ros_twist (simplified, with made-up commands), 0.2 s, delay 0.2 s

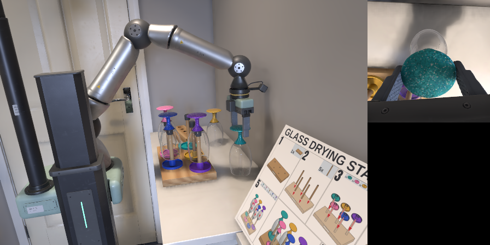R -72 -547 181, 0 0 -100, -99 -11 0, 71. Base. Camera -923 -211 489, 95 -15 -28, -18 -98 -8

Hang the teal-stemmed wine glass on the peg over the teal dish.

twist: {linear: {x: 0.191, y: -0.004, z: 0.124}, angular: {x: 0.00, y: 0.00, z: 0.00}}
gripper: {position: 0.064}
cmd_vel: {linear: {x: 0.000, y: 0.000}, angular: {z: 0.00}}
